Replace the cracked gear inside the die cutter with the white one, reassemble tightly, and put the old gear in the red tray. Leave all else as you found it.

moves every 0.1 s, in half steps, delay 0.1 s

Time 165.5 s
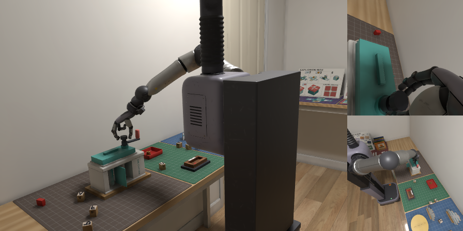C513 R447591536501600500400501501037t512515605i520564606m505564605r492534555e535511542

R498498496500504502500
R500498498500506502500i500493499m500496500
R500498498500508502500t500501500i500493500m500494500
R500498498500510500500i500494500m500494500
R500498498500510500500i500499500
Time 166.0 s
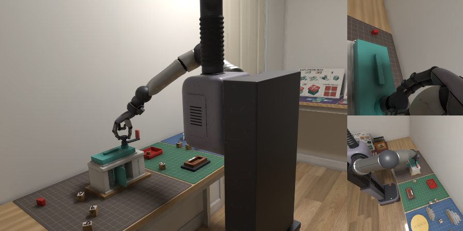C513 R447591536500600500400500505026t512518605i520557606m505558606r492534555e535510541

R500500496500516500500t501504499i500497499m500499499
R502500496500534498500t501510498i499495498m500498498r500500499e482474480
R502498498500554498500t501513497i499493498m500496498r500500497
R502498498500568500500i499493498m500495498
R500498498502586500500t502512497i499492498m500494498
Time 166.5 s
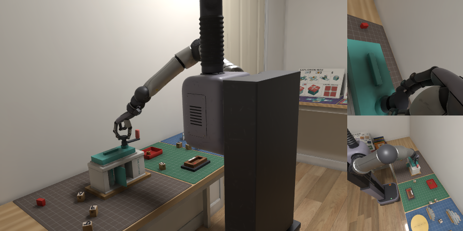C513 R447591536501600499403501525024t511520604i520556606m505557605r492534553e532506538

R500498500502608502500t503513497i499491498m500493498r500500498e453492470
R500498500502630500500t503514496i498490497m500492497r500500498
R502498498502644502500t503514497r500500498
R502498498502648500500m500493498r500500498
R502498496502650500500
